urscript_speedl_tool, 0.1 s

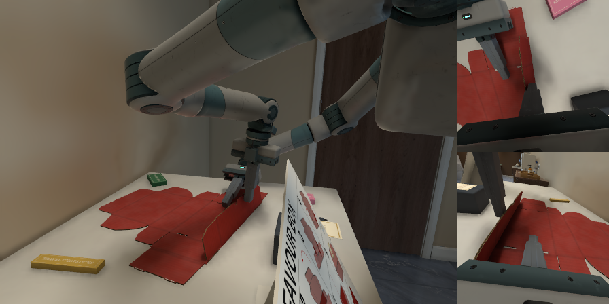R -1 374 869, -39 42 -82, -90 -1 43, 0. L 65 324 796, -10 99 5, 90 11 -43, 0. Base. Camera 393, 0 23 97, 100 -2 0

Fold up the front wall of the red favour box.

speedl(in_tool([0.000, 0.000, 0.000, 0.00, 0.00, 0.00]), a=5) # right
rq_move(255) # right
speedl(in_tool([0.000, -0.051, 0.029, -0.16, 0.03, 0.00]), a=5) # left
rq_move(254) # left
set_base([0.000, 0.000, 0.00])
